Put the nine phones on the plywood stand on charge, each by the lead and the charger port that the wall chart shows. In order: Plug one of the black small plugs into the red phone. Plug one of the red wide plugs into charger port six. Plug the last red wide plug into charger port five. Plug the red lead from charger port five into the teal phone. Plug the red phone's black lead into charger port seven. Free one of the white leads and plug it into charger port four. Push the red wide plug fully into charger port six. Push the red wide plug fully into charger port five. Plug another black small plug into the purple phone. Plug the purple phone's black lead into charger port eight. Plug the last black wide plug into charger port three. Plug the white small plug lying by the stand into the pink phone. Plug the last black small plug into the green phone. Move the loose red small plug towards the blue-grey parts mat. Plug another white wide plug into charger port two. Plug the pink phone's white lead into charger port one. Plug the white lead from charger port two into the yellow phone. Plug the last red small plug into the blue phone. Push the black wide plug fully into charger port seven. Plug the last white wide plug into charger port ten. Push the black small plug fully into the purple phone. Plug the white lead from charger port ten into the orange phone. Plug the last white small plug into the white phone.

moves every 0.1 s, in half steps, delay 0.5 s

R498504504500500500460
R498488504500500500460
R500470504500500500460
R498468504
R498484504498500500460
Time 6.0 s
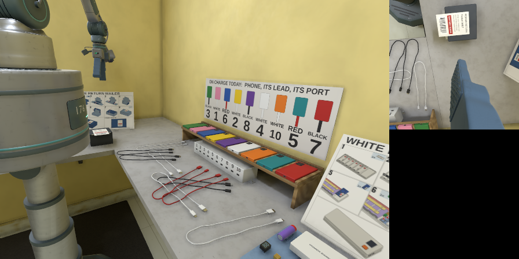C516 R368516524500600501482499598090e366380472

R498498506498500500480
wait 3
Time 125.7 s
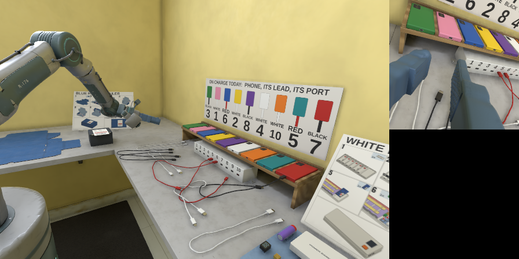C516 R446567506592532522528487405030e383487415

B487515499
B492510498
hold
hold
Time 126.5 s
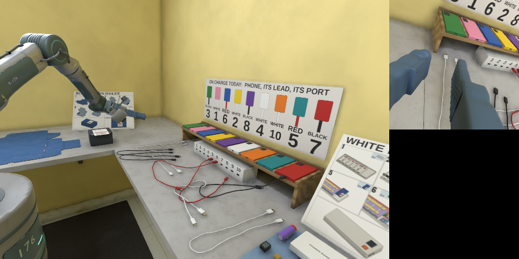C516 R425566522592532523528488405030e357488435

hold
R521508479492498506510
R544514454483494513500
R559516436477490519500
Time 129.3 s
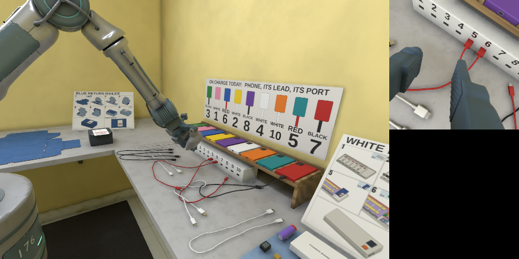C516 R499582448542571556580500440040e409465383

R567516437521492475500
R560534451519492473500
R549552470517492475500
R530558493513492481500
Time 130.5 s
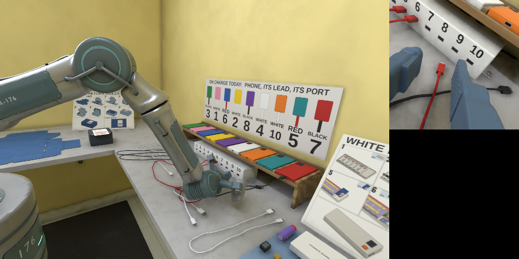C516 R531598422547532582588488454040e442498362

R496504506
R496504508
hold
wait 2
R510512538500502498476
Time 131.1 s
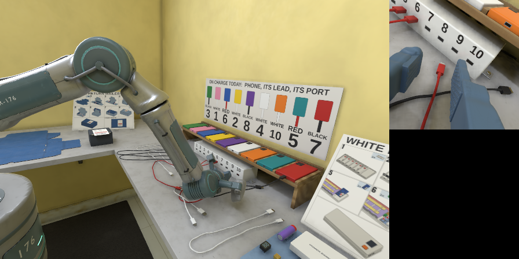C516 R531598422548532582588488454040e442498362

R523524569498502498500
R517530561
R505522522
R496512502
R494510500
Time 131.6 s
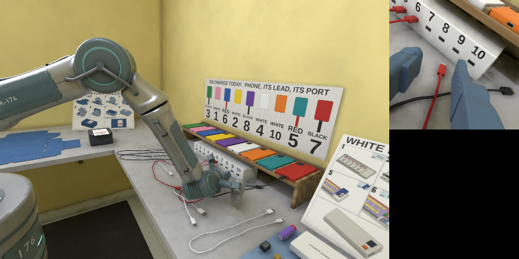C516 R531598422548532582588488454040e442499362

R496510504
R498510504
hold
hold
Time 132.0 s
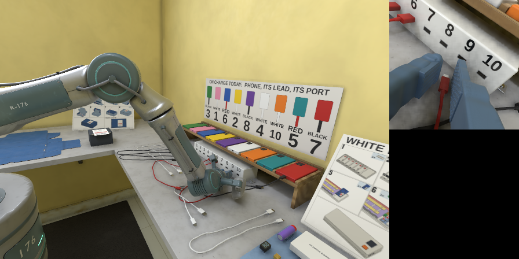C516 R535603432548533581587487453016e444505368

R496510504500500498497
R496512504498500498494
hold
hold
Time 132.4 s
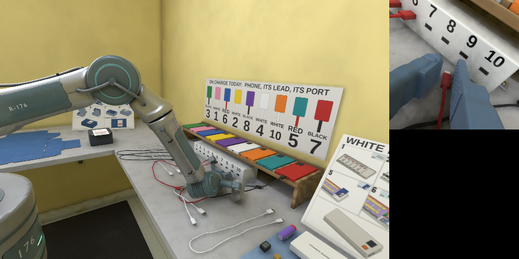C516 R534604432548532581587487453016e444506368

R500510498500502500497
hold
R500510498498500498500
R500508498
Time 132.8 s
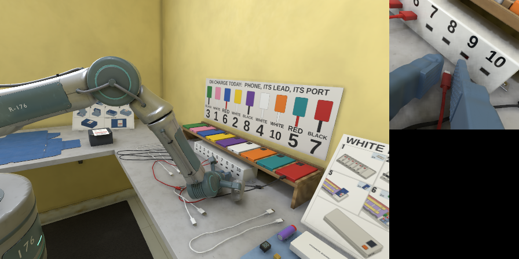C516 R534604432548532582588487454012e444506369

R500502498
R500496498
R498484500
R496476502498500500496
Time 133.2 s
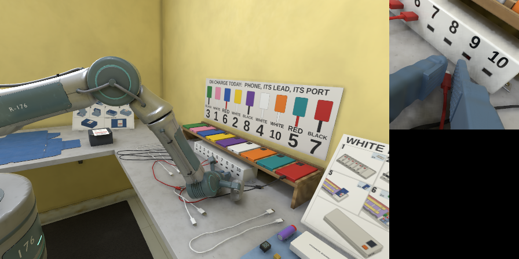C516 R534604433548532582587488453010e444507369

R496480502500500500510
hold
R496500502500500498509
hold
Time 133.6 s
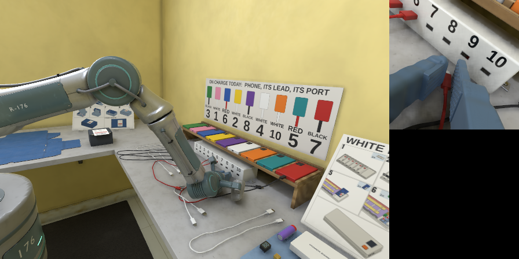C516 R534604432548532582588487453009e444506368

hold
hold
R496498500500500500520
R494494496500500500530
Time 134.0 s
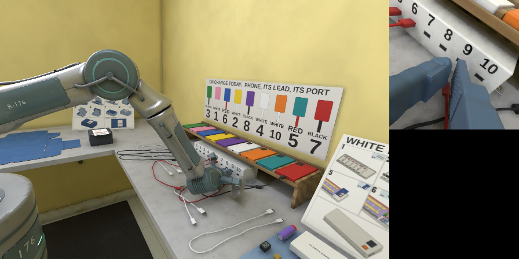C516 R534601432548532581587487453015e443503368

R491484470
R486478447
R488484455
R493494486
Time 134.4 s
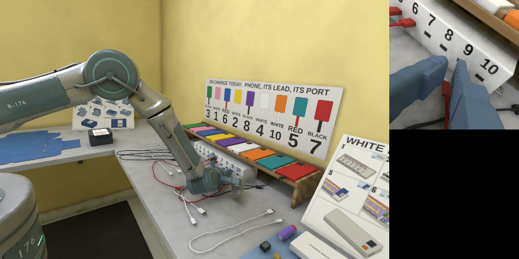C516 R534601432548532581587486453010e443503368

hold
hold
hold
hold
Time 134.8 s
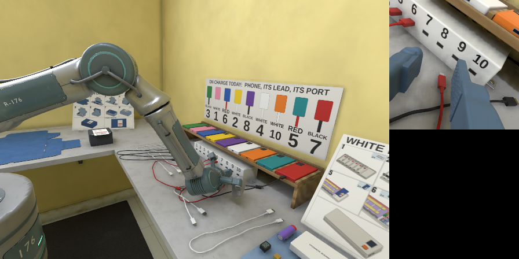C516 R533598426549532581587486453040e442499365

hold
hold
hold
R501508516502490500476
